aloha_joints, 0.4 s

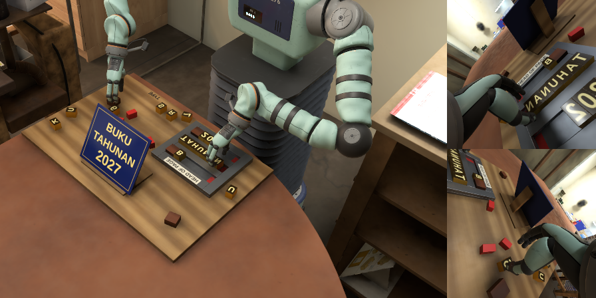R joints 73 85 -99 123 43 -30 66, 429 -270 839, 0 0 -100, 87 50 0, 42, tips 13 12 105, 17 67 106, 4 67 105. L joints 45 45 -70 128 45 -105 120, 385 101 804, 1 -3 -100, -100 2 -1, 41, tips 13 -13 104, 17 -67 105, 3 -66 105. Torso joints 244. Base. Camera 1137 648 1771, -58 -41 -71, -64 76 9
[0.792, 0.792, -1.230, 2.231, 0.787, -1.833, 2.098, 0.51, 0.013, -0.013, 0.104, 0.017, -0.067, 0.105, 0.003, -0.066, 0.105, 1.267, 1.487, -1.721, 2.139, 0.744, -0.532, 1.158, 0.52, 0.013, 0.012, 0.105, 0.017, 0.067, 0.106, 0.004, 0.067, 0.105, 0.244, 0.000, 0.000, 0.000]

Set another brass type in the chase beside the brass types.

[0.797, 0.929, -1.165, 2.207, 0.850, -1.782, 2.114, 0.52, 0.012, -0.013, 0.104, 0.017, -0.067, 0.105, 0.003, -0.066, 0.105, 1.268, 1.488, -1.721, 2.140, 0.746, -0.533, 1.158, 0.53, 0.013, 0.012, 0.105, 0.017, 0.067, 0.106, 0.004, 0.067, 0.105, 0.243, 0.000, 0.000, 0.000]
